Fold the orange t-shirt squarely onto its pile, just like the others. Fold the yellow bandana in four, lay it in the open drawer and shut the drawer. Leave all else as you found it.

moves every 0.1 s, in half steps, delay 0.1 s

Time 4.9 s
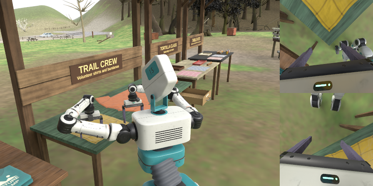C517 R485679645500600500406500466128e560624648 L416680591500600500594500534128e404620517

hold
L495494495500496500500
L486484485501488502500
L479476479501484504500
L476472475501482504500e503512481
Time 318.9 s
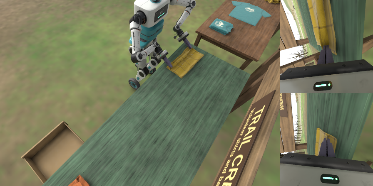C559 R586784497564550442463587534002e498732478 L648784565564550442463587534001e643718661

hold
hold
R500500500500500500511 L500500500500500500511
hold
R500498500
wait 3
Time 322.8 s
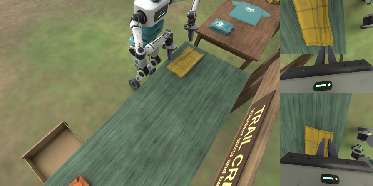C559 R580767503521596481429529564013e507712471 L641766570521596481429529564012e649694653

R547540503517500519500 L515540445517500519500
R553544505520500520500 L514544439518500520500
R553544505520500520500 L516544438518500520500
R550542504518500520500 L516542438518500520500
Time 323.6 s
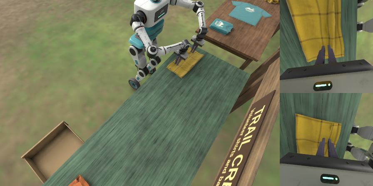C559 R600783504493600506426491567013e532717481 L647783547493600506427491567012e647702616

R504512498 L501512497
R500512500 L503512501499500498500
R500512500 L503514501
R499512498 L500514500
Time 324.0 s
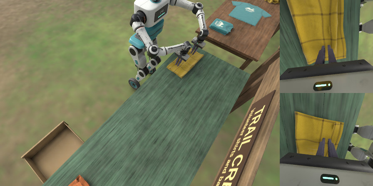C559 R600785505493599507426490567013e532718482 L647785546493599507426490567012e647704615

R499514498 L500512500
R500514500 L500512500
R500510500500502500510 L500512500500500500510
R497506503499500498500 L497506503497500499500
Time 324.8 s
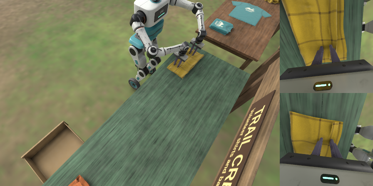C559 R599788505495600505426494567040e530720481 L646789547496600504426494567040e648704618

R493502508499500498509 L493502508499500498509
R491502509 L492502506
R492502506500500500509 L492502506499500498509
R492502506500500500500 L493502508
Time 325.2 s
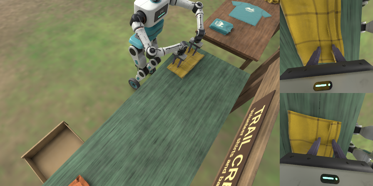C559 R597788507497600503426496567058e528721481 L644789549497600503426496567058e648704620

R493502508500500500509 L493502508500500500508
R493502508500500500500 L493502508
R493502508500500500509 L493502508500500500509
R493502508500500500500 L493502508
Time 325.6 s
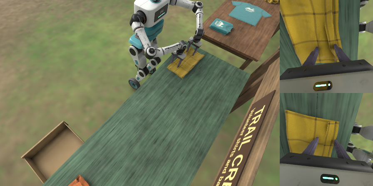C559 R596788509498600502426497567077e527721480 L643789550498600502426497567076e648704622

R492502506500500500509 L494502505500500500509
R490502507 L492500506
R493502508500500500509 L492500506500500500509
R493502508 L493502508
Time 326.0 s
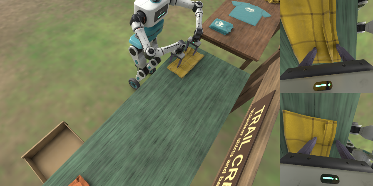C559 R594788510499600502426498567095e525722480 L641789552499600502426498567094e649704624

R493502508500500500509 L493502508500500500509
R493502508 L493500508
R494502505 L494500505
R495502502 L495500504
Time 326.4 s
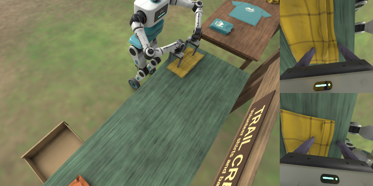C559 R592789512499600501426499567105e524722480 L639789553499600501426498567103e649704625

hold
hold
hold
hold
R500494500 L501492497
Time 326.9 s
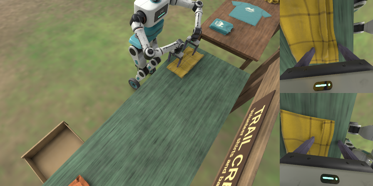C559 R592789512499600501426499567105e524722479 L639789554499600501426498567103e649704625

R500482500501500502496 L501482497498500501497
R504468498498502501500 L502468499497502499500
R505462498497502499485 L504462498497502499486
R508468490499502498500 L511468495499502498500
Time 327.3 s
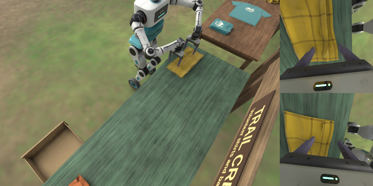C559 R592783512499600500427499568089e525720479 L639783553499600500427500568095e650701627

R511480475500502500488 L520480491499502498481
R517488459e504480494 L535488486e500488491
R523490445500500500488 L549492482500500500488
R527492435 L554492480
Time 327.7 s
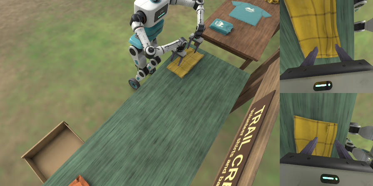C559 R596779503499600501427499569065e526716478 L647779550500600500427500569064e650699625

R529494429500500500488 L558494478500500500488
R528496432 L558496478
R526498437499500498493 L553500480500500500494
R522502446 L547504483
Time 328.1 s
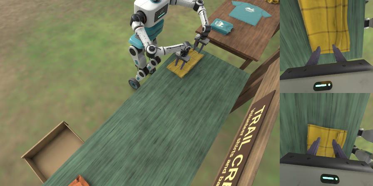C559 R602778488499600501427498569046e528713478 L659778546499600500427499569046e648699619

R519510456498500501495 L539508484500500500495
R518520461498500501500 L534518487
R515526465 L530526489
R511522475 L523522492
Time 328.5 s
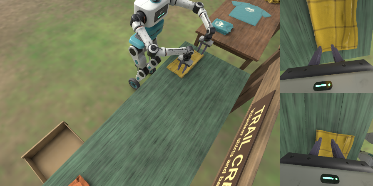C559 R606782479499600501427498568041e532714480 L667782543499600500427499569041e646702614

R506514484 L513514494
R504512494 L505510498
R502512499 L502512499
R500512500 L500512500
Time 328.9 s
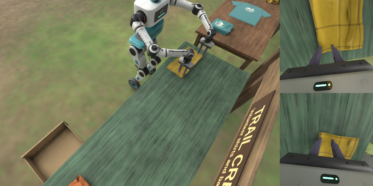C559 R607785477499600500427499569041e533715481 L669785542499600500427499569041e646703612

R500512500 L500512500
R500510500 L500512500
R500510500 L500512500
R500512500 L500512500e499498498
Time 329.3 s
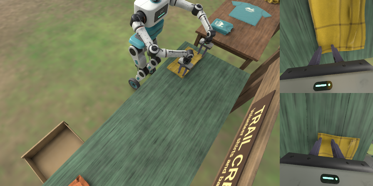C559 R607787477499600500427499569041e533716481 L669788542499600500427499569041e645705612

R500512500 L500512500
hold
R500502500500500500497
L500502500500500500497
hold
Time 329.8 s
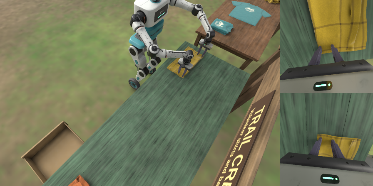C559 R607789477499600500427499569041e533716481 L669789542499600500427500569041e645705611

R498502501500500500496
L500502500500500500496
R500502500500500500503
L500502500500500500503
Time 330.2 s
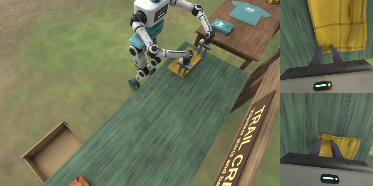C559 R607789477499600500427500569037e533716481 L669789542500600500427500569037e645705612

hold
hold
R500502500500500500497
R500504500 L500502500500498500497
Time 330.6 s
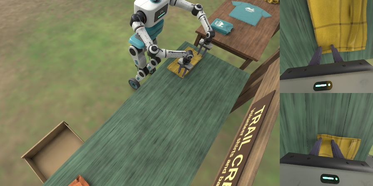C559 R607789477499600500427500569040e533716481 L669789542500600500427500569040e645705612

L500504500
R500504500503500501496 L500504500500500500500
R500506500503500501509
L500506500
